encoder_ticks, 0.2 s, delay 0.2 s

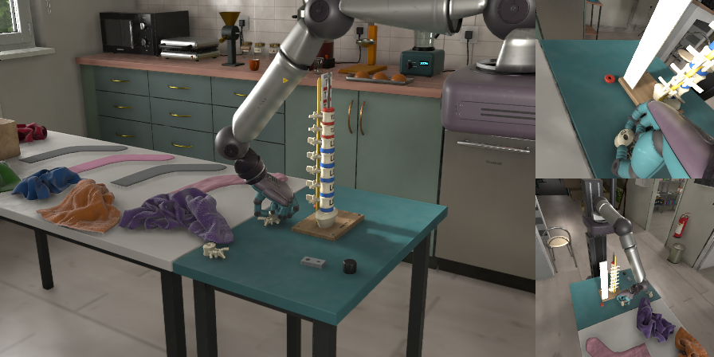R joints 3 93 11 51 141 -67 1, 571 -75 5, 20 -15 -97, -87 -48 -10, 14, tips 17 26 106, 17 66 108, 6 44 68, -10 40 60, -21 39 54. Torso joints 792. Base. Camera -64 1127 561, 45 -83 -32, -88 -47 -1
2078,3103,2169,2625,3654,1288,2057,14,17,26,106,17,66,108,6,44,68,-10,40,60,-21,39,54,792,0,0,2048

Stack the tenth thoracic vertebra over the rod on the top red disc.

2080,3097,2170,2631,3656,1285,2061,0,18,34,103,19,56,104,6,44,64,-10,41,57,-21,40,52,792,0,0,2048
